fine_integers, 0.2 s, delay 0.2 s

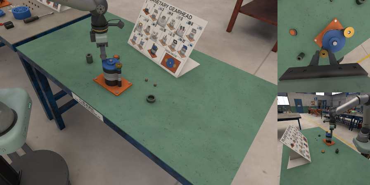R 516 175 964, 0 0 -100, -3 -100 0, 30. Base. Camera 477 -624 1509, 18 68 -71, 97 -23 3
51551,17454,96407,31370,-519,-3,2959,0,0,0

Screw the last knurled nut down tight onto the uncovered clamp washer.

51550,17477,96407,31328,-1667,11,8,-9,-1,5
